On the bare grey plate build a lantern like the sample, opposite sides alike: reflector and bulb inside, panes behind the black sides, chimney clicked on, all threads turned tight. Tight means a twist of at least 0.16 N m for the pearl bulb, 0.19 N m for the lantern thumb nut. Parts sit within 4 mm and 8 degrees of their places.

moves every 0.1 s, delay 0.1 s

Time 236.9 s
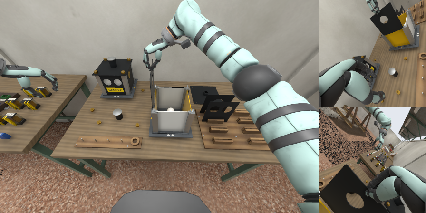C548 R491563360486599497401486494000t513535604i518543605m503542605e559545307 L397569332500600500440500420034t513484604i518437606m503438605e370526243 E502542

R503542499
R502546498
R502545498
R502542498
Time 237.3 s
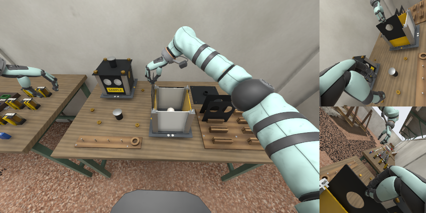C548 R491581360486599497401486494000t513535604i518543605m503542605e562555307 L397569332500600500440500420034t513484604i518437606m503438605e370526243 E502542

R502537497
R501527498
R501517499501500501500
R502511498
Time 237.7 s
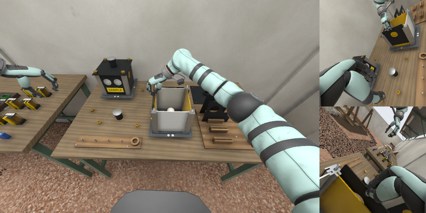C548 R492598360486599497401485494000t513535604i518543605m503542605e562565305 L397569332500600500440500420034t513484604i518437606m503438605e370526243 E502542

R501507498500500500500
hold
R501499498
hold
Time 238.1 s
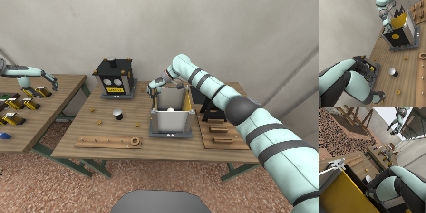C548 R491602360485599497401485494000t513535604i518543605m503542605e562568305 L397569332500600500440500420034t513484604i518437606m503438605e370526243 E502542

hold
Rt501530482i498477486m501488492
R501497499t499511496i499492497m500496498
Rt500499500i500501500m500501500
R501497498t500499500i500501500m500501500
